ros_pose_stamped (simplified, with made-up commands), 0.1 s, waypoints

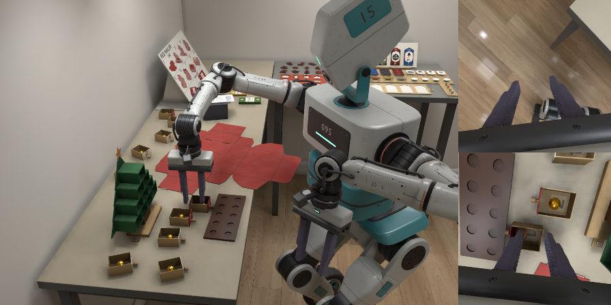R 524 -137 837, 0 0 -100, 85 -53 0, 40. L 374 288 883, 16 6 -98, 35 -94 0, 57. Base. Camera 851 926 1649, -34 -79 -50, -91 41 -3
right_pose: {position: {x: 0.5243, y: -0.1372, z: 0.8374}, orientation: {x: -0.875, y: -0.484, z: -0.001, w: 0.001}}
right_gripper: {position: 0.0398}
left_pose: {position: {x: 0.3739, y: 0.2876, z: 0.8828}, orientation: {x: -0.980, y: -0.177, z: -0.086, w: 0.016}}
left_gripper: {position: 0.0566}
base: {forward: 0.0000, left: 0.0000, turn_left: 0.000}

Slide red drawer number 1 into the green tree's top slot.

right_pose: {position: {x: 0.5243, y: -0.1372, z: 0.8344}, orientation: {x: -0.875, y: -0.484, z: -0.001, w: 0.001}}
left_pose: {position: {x: 0.3737, y: 0.2881, z: 0.8828}, orientation: {x: -0.981, y: -0.174, z: -0.086, w: 0.014}}
base: {forward: 0.0001, left: 0.0000, turn_left: 0.000}
